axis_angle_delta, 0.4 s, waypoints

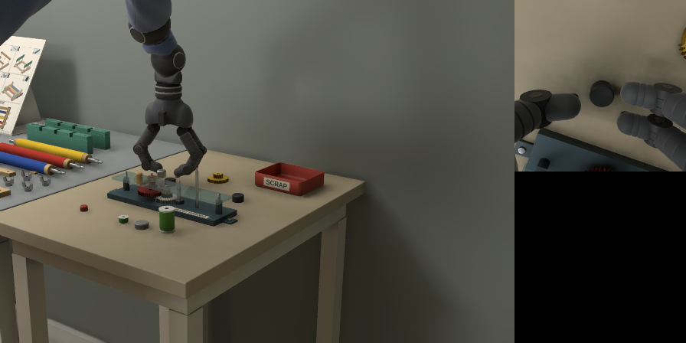R 789 0 29, 0 0 -100, 48 -88 0, 33, tips 0 -29 159, 15 27 160, -15 27 160. Base. Camera -244 -1187 506, 72 64 -29, 67 -74 2

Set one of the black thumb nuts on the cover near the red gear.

position: 0.0 0.0 -2.8; rotation: 0.10 0.07 0.99 0.7; gripper: 3.3; thumb: 0.0 0.2 0.0; index: 0.0 -0.2 0.0; middle: 0.0 -0.2 0.0
base: 0.0 0.0 0.0
